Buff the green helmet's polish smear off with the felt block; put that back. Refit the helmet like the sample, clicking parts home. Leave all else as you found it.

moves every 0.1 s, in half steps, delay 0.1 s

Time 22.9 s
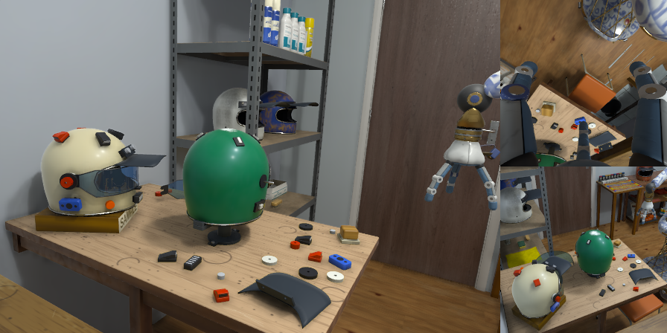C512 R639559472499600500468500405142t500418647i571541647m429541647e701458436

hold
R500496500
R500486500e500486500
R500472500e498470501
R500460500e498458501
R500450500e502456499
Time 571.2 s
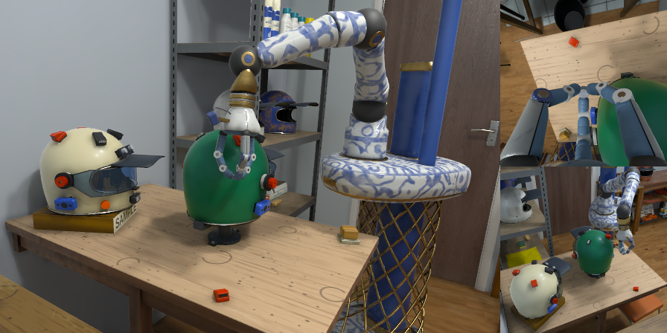C512 R497542446497598481466517593013t500486646i512507646m487507645e571458482

R510404559484518499500e531432556
R508412567481518498500e530436563
R506420577479520499500
R505428586479522499500
R503444596478522500500
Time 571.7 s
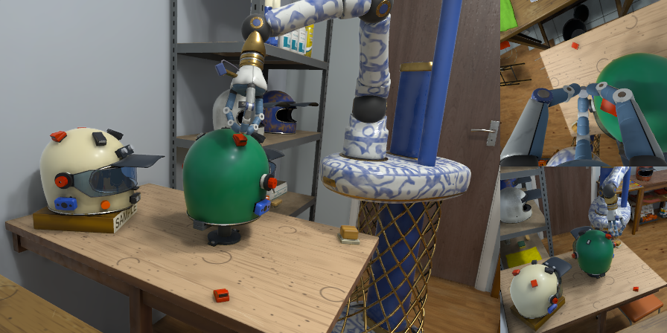C512 R499519463492593465482533593013t500486646i512507645m487507646e580439499

R501456604476524500500
R501474608476526500500
R501490608473526499500
R500506611473524499500e503480567
R499518609473524499500e493490545
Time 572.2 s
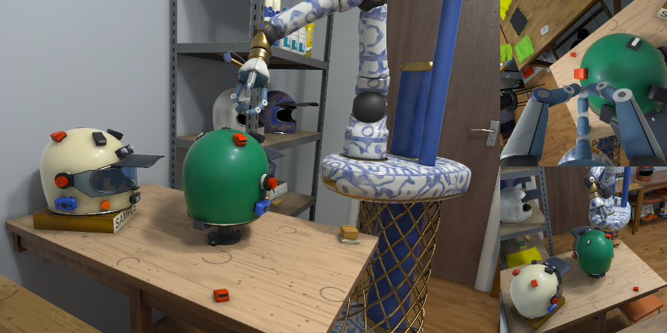C512 R499510491481582446503555583013t500486646i512507645m487507646e585426524

R501534604471524500500e478500524
R502546603470524501500e456510501
R503556596470524501500e425524482
R505564589470522501500
R506574582468522502500
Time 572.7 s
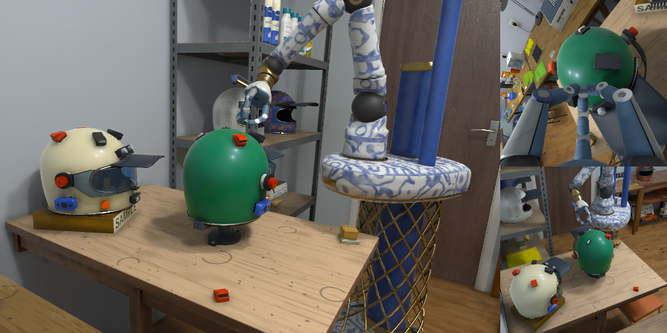C512 R499521518467565431518576562013t500486646i512507645m487507646e575427529

R508574572469520504500i491494495m510495494
R509558551475514503500
R507538530485508501500
R505518511494504501500
hold
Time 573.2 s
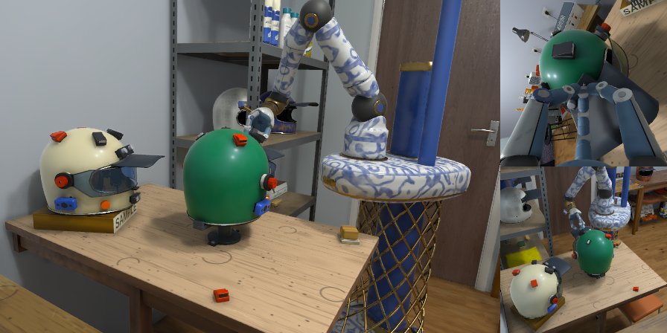C512 R500535532456548424524588542013t500486646i512506645m487507645e548441532

hold
R500500500
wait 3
R499500498
R497504495
R492508488m509494495
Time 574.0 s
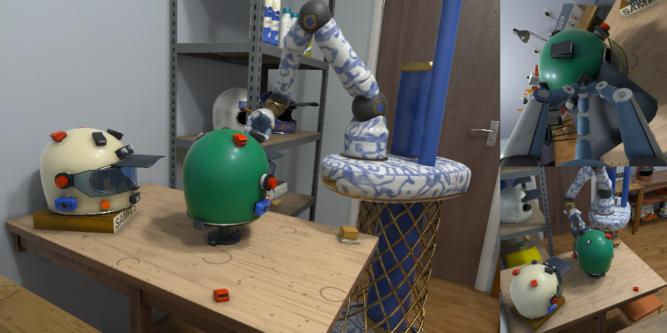C512 R500536531456548424523588542013t500486646i512506645m487507645e547442532

R490510485
R490510485e495508485
R493508486e495508485
R495506489
R497504493
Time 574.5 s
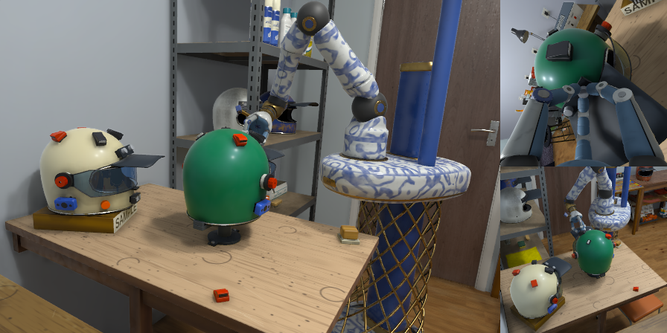C512 R498538528456548424523588542013t500486646i512506645m487507645e545444530

R496504497
R498502496
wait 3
R500500500
R502502499
R503502496
R503502496
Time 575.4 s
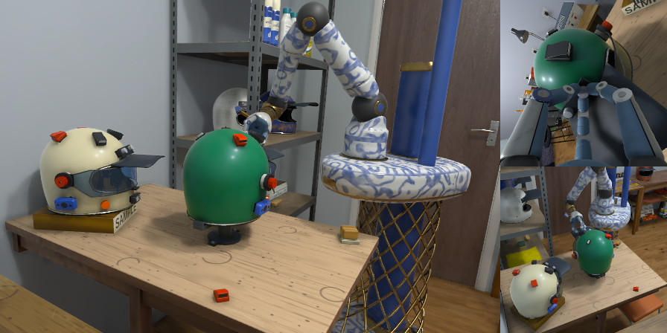C512 R498539527456547424523588541013t500486646i513506645m487507645e545444529

Rt500509496i490496495m508494496
hold
hold
R500504496t500516491i481491488m516489489
R499506494t500526484i470484477m527483478
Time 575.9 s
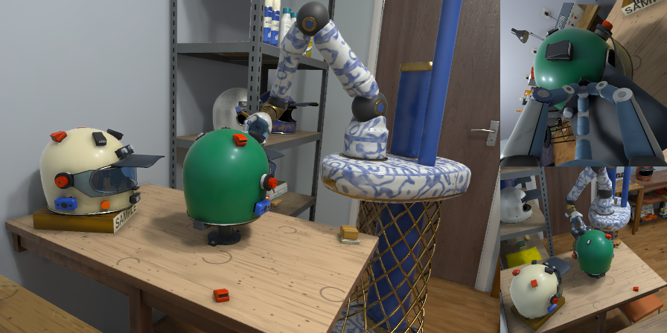C512 R498539527455547424523588541012t500486646i513506645m488506645e545444529

R498508490t500529481i467482473m531482474
R496510486
R495510485t500529480
R494510483t500528481i468483472m532483473
hold
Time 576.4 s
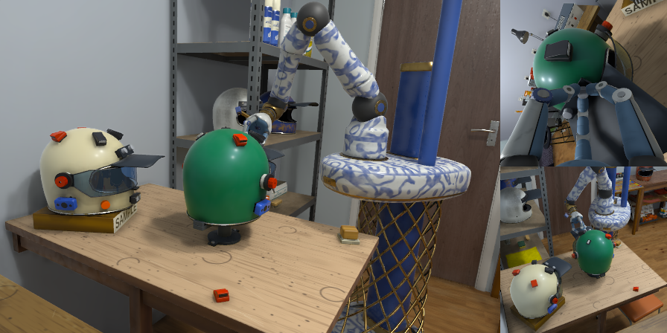C512 R498539527455547424523588541011t500486645i512505644m488505644e545445529

hold
R494512483
R491512482
R490512478
R488514475
R487514473
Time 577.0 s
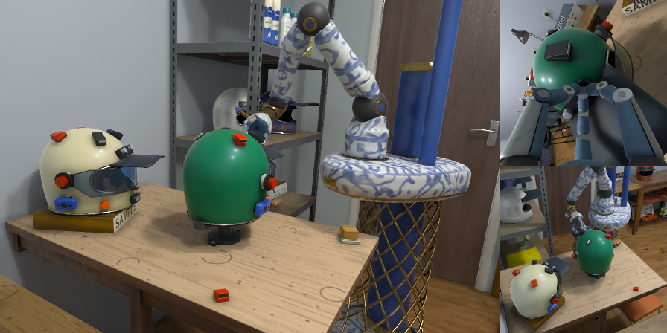C512 R498539526455547424523588541010t500486645i512506644m489506643e545445529

R484516472
hold
hold
R486514476
R489512477
R491510482
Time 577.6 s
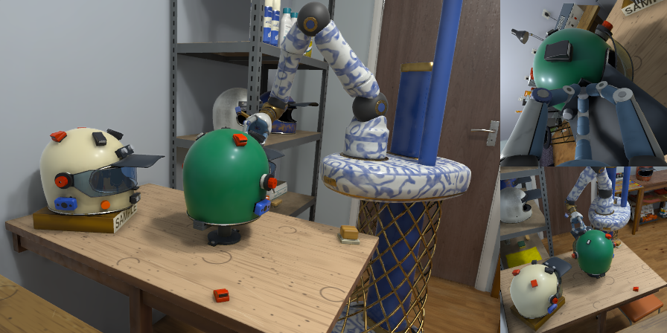C512 R498539526455547424523588541010t500486645i512506643m489506643e545445529

R494506487
R498504492
R501500497
R502500499
R503500501
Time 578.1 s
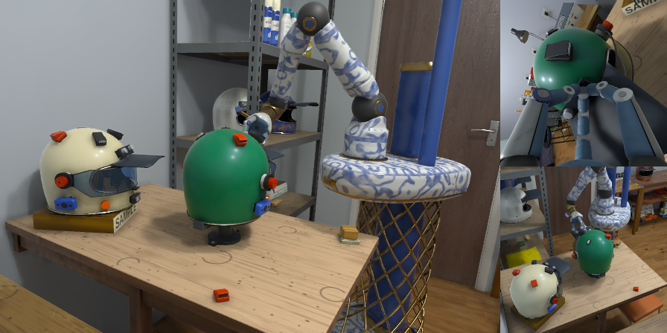C512 R498539526456547424523588541010t500487644i512506644m489506644e545444529

hold
R502500499
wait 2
Rt500514493i481490489m517489489
R503502501t500501500i499500500m501500500
Rt500499500i501500500m499500500
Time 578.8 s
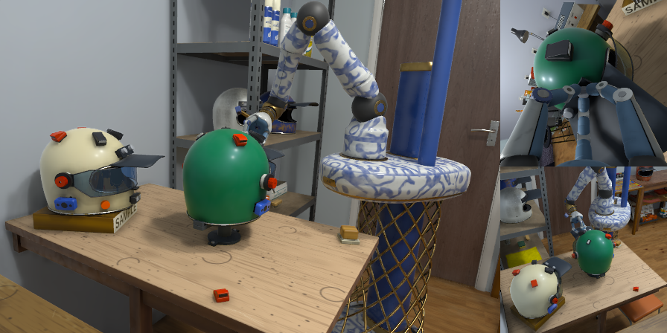C512 R498539527456547424523588541011t500486645i513506644m489507644e545444530

Rt500499499i500501499m499501499
Rt500499499i500501499m499501499
Rt500499499i500501499m498501500
hold
hold
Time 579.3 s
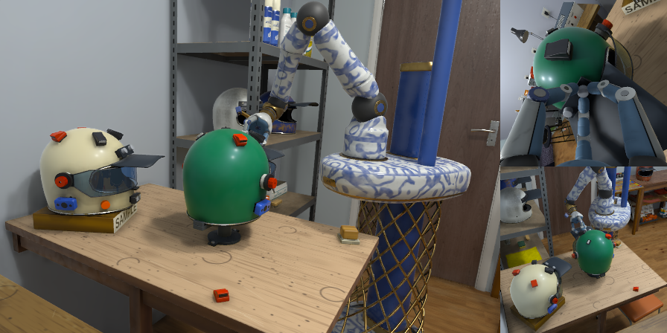C512 R498539527456548424523588541017t500482645i515507644m487508644e545444530

Ri500501500
hold
hold
R501498502
R503496505
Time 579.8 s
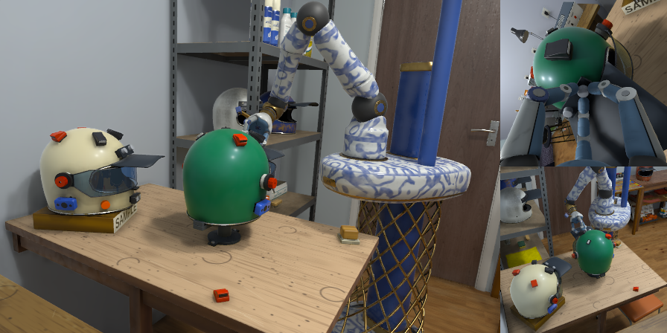C512 R498539527456548424523588542018t500482645i515508644m486508644e545444530

R506494508
R507492510
R508492512t500499501i501501501m498501501
Rt500497501i502502501m497502501
Ri503502502m496502502
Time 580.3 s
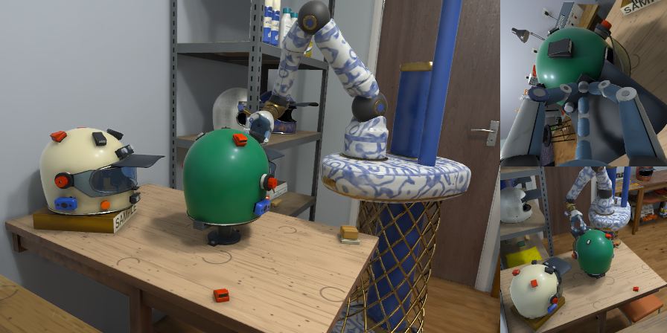C512 R500537529456548424523588542020t500482645i516508645m485509645e546443531

Rt500497501i503502501
Ri502502501
Rm499501501
hold
hold
Rm499500500
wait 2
Rt500504500i496498500m505497500
hold
R498498501t500504500i496498500
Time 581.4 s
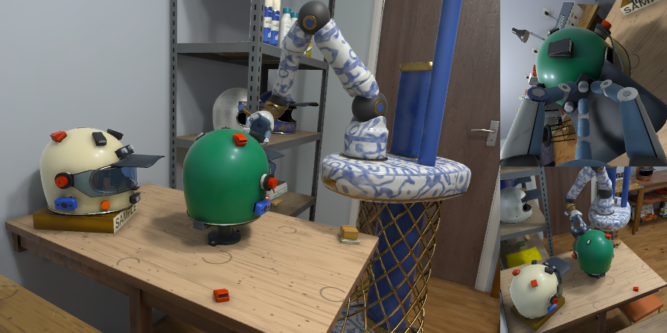C512 R500537529456548424523588542024t500480646i517510646m483510647e546443531

Rt500504500i496498500m505497499
Rt500504500i496498500m505497499
Rt500504500i496497500m504498500
Rt500504500i496497500m504498500
Rt500504500i496497500m504498500
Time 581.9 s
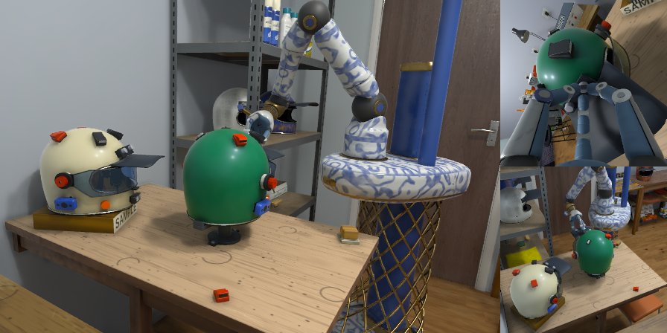C512 R500537529456548424523588542010t500487646i512507647m490506646e546443531

Rt500504500i496498500m504498500
Rt500504500i496498500m504498500
Rt500504500i495498500m504498500
Rt500504500i495497500
Rt500503499i495497498m505497498
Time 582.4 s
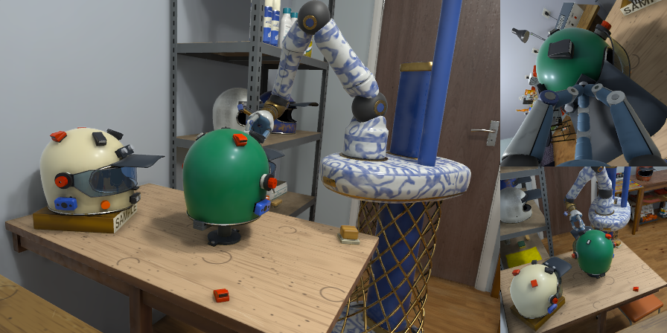C512 R500537529456548424523588542000t500492647i507504648m493504647e546443531

Rt500505498i494496496m507496496
Ri494496496
R498500501
hold
R497498499
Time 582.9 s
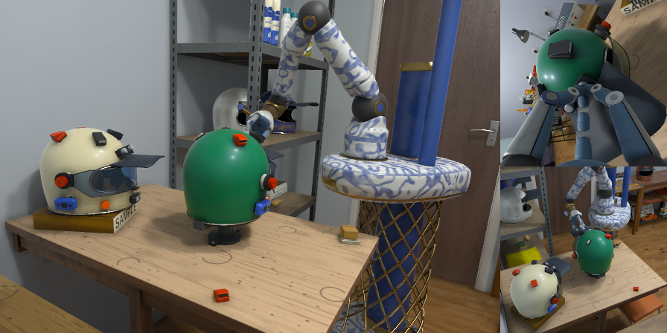C512 R499537530456548424523588542000t500492647i507503647m494503647e546443531

R497498499
hold
hold
hold
hold
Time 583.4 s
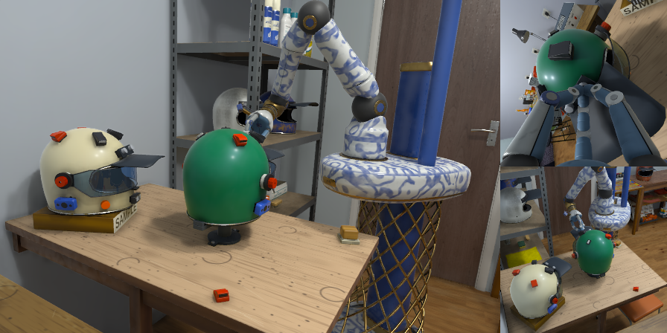C512 R499537530456548424523588542000t500492647i507503647m494503647e546443531

R499500498
R498502496
R494504492m506496497
R492508488
R490510483t500507496i492495495m509495495
R488512479i491496495
R487512477
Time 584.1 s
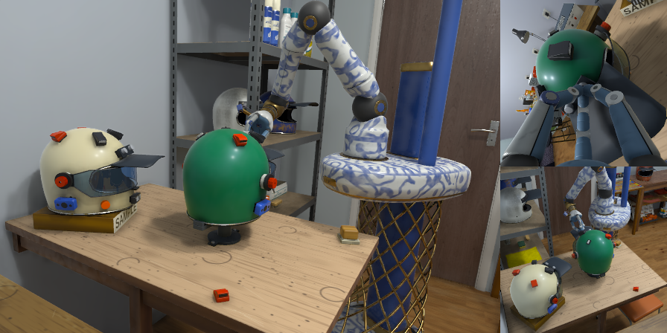C512 R499537529455547424523588541000t500492647i506503647m494503647e546443531

hold
R487512477
Re494510483
hold
hold
R492506488t500507497
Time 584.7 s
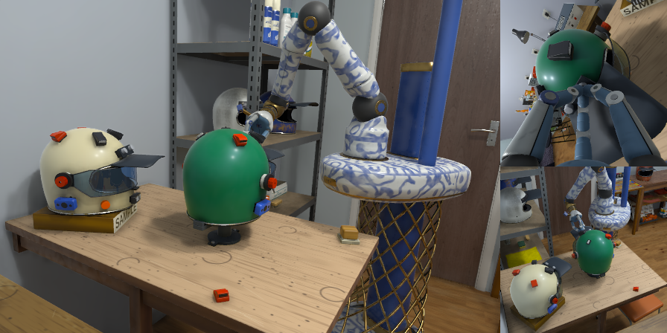C512 R499537529455547424523588541000t500492647i506503647m494503646e545444530

R499500498t500504498i495498497m505498497
R503494505t500498499i502502499m498502499
R507492510t500494500i506504500m493504500
R507492510t500493500i506504500m494504500
Rm495503501
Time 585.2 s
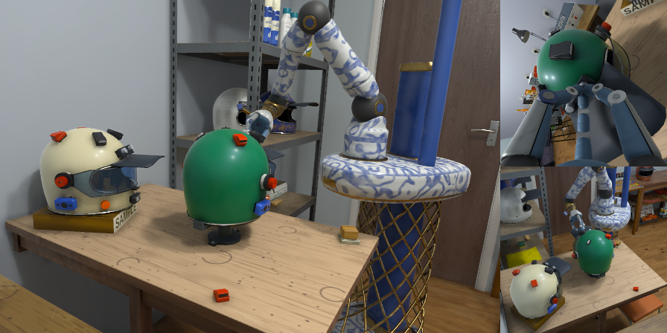C512 R500536530456548424523588542003t500490646i508504646m492504646e546443531

Rt500498500
hold
hold
R494490501501500497500t500495500i505503500m495503500
R484478503503498496500t500489500i510506500m490506500
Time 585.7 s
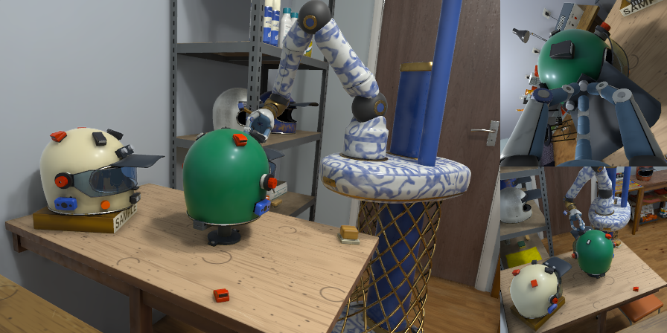C512 R500536531456548424524588542014t500485646i513508647m487507647e546443531

R470460503505496496500t500489500i510506500m490506500
R455442504505496496500
R444430504t500497500
R441426506e521486499
R445430506497502504500e513490500
